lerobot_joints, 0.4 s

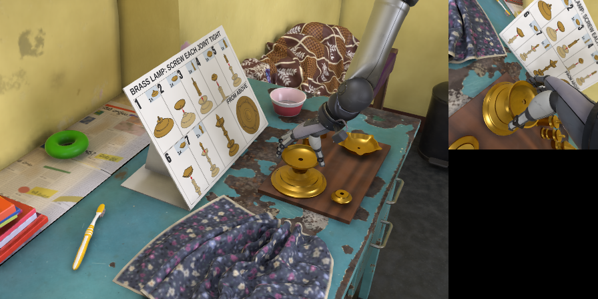R joints 119 46 17 110 46 43 -59, 478 -282 83, -6 4 -100, 83 -55 -7, 81, tips 2 3 105, 19 100 98, 1 101 100, -18 98 95. Torso joints 812. Base. Camera 750 629 734, -8 -83 -55, -100 9 1
{"j1.pos": 119.5, "j2.pos": 45.8, "j3.pos": 16.7, "j4.pos": 109.7, "j5.pos": 45.7, "j6.pos": 42.8, "j7.pos": -59.3, "grip.pos": 100, "thumb_x.pos": 1.8, "thumb_y.pos": 3.1, "thumb_z.pos": 105.0, "index_x.pos": 18.6, "index_y.pos": 99.7, "index_z.pos": 97.6, "middle_x.pos": 0.6, "middle_y.pos": 100.8, "middle_z.pos": 100.4, "ring_x.pos": -18.0, "ring_y.pos": 98.5, "ring_z.pos": 95.2, "t1.pos": 811.8, "forward.pos": 0.0, "left.pos": 0.0, "turn_left.pos": 0.0}

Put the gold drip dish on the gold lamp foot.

{"j1.pos": 118.6, "j2.pos": 45.7, "j3.pos": 16.9, "j4.pos": 109.3, "j5.pos": 45.0, "j6.pos": 42.7, "j7.pos": -58.7, "grip.pos": 87, "thumb_x.pos": 0.0, "thumb_y.pos": 17.0, "thumb_z.pos": 106.0, "index_x.pos": 18.4, "index_y.pos": 98.5, "index_z.pos": 98.1, "middle_x.pos": 0.8, "middle_y.pos": 96.5, "middle_z.pos": 102.0, "ring_x.pos": -17.0, "ring_y.pos": 92.7, "ring_z.pos": 97.4, "t1.pos": 811.9, "forward.pos": -0.2, "left.pos": -0.1, "turn_left.pos": 0.0}
